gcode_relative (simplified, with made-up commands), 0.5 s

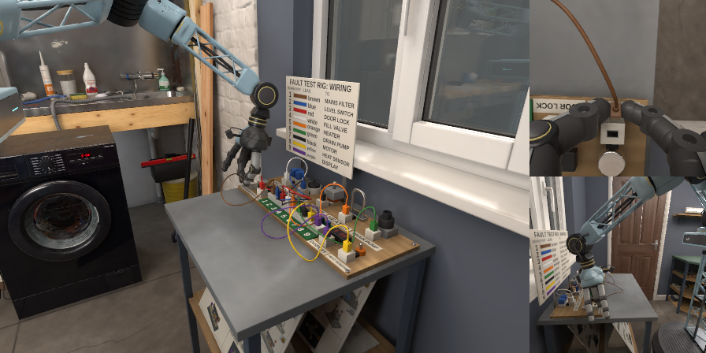R 725 232 53, -29 -1 -96, -3 100 0, 8, tips 0 -19 175, 30 105 171, 0 12 177, -30 106 171. Base. Camera 354 -707 447, 40 84 -36, 90 -44 -2

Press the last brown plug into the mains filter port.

G91 G1 X7.5 Y0.2 Z7.0 A0.4 B-17.3 C0.1 S0.0
